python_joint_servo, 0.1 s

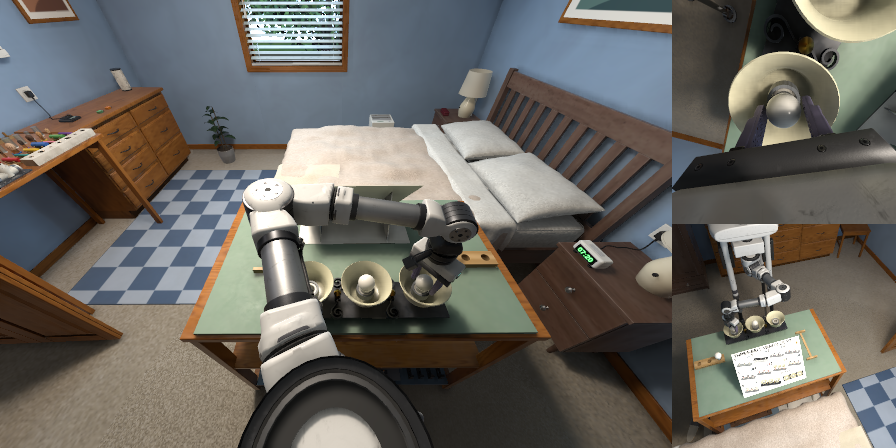R joints -26 95 92 123 86 85 136, 566 -237 125, 0 0 -100, 81 59 0, 49. Torso joints 664. Base. Head 0 45. Camera 251 0 659, 71 0 -71, 0 -100 0
arm.servo_j([-0.448, 1.666, 1.610, 2.154, 1.509, 1.485, 2.377])
arm.gripper.move(0.049)
torso.move(0.664)
base.move(0.000, 0.000, 0.000)
head.move(-0.001, 0.784)

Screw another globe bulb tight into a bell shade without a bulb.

arm.servo_j([-0.449, 1.665, 1.610, 2.154, 1.509, 1.484, 2.383])
arm.gripper.move(0.058)
